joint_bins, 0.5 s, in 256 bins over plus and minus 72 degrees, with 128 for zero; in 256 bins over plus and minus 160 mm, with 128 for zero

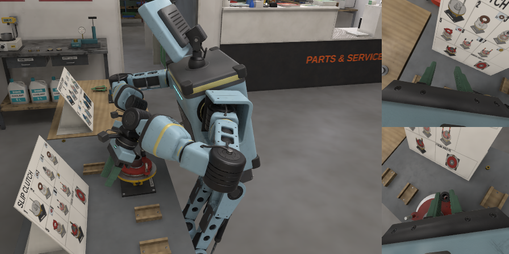R joints 95 20 -90 125 -133 74 64, 389 58 167, 45 44 -78, 71 -71 0, 20. L joints 109 78 -82 133 -109 86 66, 427 360 254, 51 11 -86, 20 -98 0, 45. Torso joints 489. Base. Camera 391 1246 855, -22 -87 -44, -97 24 2

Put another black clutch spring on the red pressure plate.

125 128 123 126 122 125 129 36 128 128 128 128 128 128 128 104 128 128 128 128
